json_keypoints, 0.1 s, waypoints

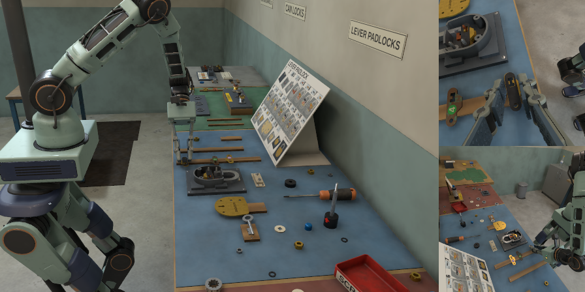R 385 71 33, 2 -71 -71, -100 -3 0, 22. Base. Camera 362 -1042 590, 11 90 -43, 99 -12 1
{"arm": {"points": [382.9, 155.7, 117.7, 405.8, 71.4, 32.8, 364.1, 70.3, 32.9]}, "base": [0.0, 0.0, 0.000]}

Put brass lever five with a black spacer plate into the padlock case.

{"arm": {"points": [387.6, 149.2, 148.9, 408.1, 64.7, 64.0, 370.3, 63.6, 64.4]}, "base": [0.2, 0.8, -0.001]}
